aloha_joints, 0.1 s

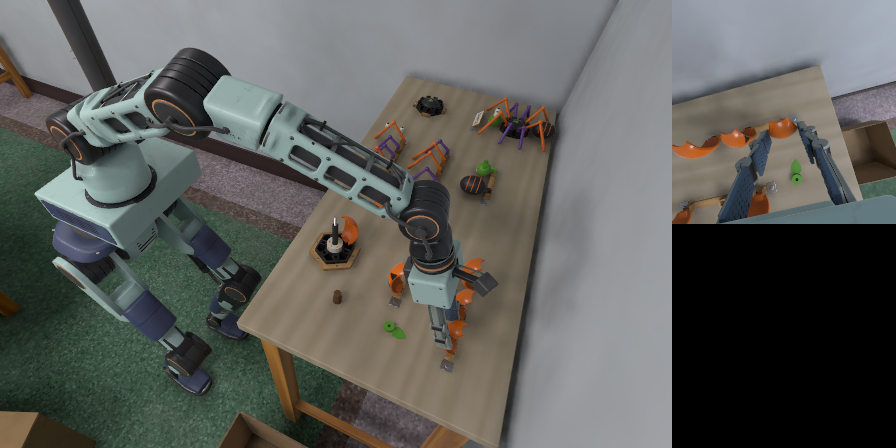R joints 6 57 15 58 -18 47 10, 775 13 907, 34 -1 -94, 1 -100 1, 48. Torso joints 336. Base. Camera 720 -367 1569, -27 59 -76, 90 43 1
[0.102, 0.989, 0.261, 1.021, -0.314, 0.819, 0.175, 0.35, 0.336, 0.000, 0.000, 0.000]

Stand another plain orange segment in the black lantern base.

[0.175, 0.898, 0.340, 1.144, -0.300, 0.802, 0.016, 0.30, 0.336, 0.000, 0.000, 0.000]
